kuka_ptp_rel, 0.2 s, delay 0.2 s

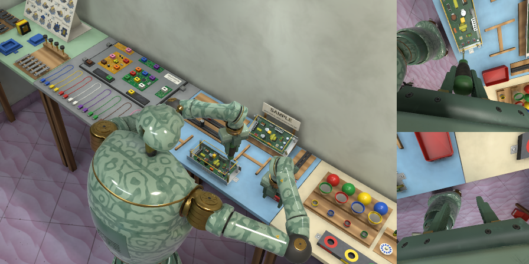R joints 77 77 -60 128 -132 122 -173, 385 -341 170, 1 0 -100, 0 -100 0, 58. L joints 91 -9 -65 80 139 -151 -155, 438 -96 228, -1 -1 -100, 85 -53 0, 29. Torso joints 279. Base. Camera -539 -695 1602, 52 41 -75, 64 -77 2

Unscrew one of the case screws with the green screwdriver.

R: PTP_REL {A1 0.03, A2 -0.04, A3 -0.01, A4 0.02, A5 -0.03, A6 0.05, A7 0.03}
L: PTP_REL {A1 -0.29, A2 0.16, A3 0.29, A4 0.27, A5 0.21, A6 -0.33, A7 -1.19}
L: GRIP(19.1)
